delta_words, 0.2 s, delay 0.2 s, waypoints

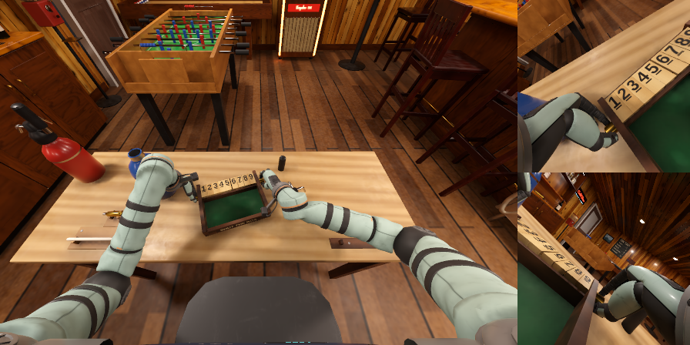R 14 546 371, -30 85 44, -25 -51 82, 3, tips 13 28 104, 13 51 105, 6 38 52. L -228 544 299, 26 91 -32, 27 -38 -88, 7, tips 13 -24 104, 13 -51 105, 5 -36 62. Base. Head 0 46. Camera 582, 0 80 60, 100 0 0

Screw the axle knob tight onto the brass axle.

R right 1 away 2 tipnear 22 tipright 7 close 3t502512496i502487495m500500500 L near 2 tipaway 16 tipleft 5 close 7t500493498i501507498m500500495 B500500500 E500500
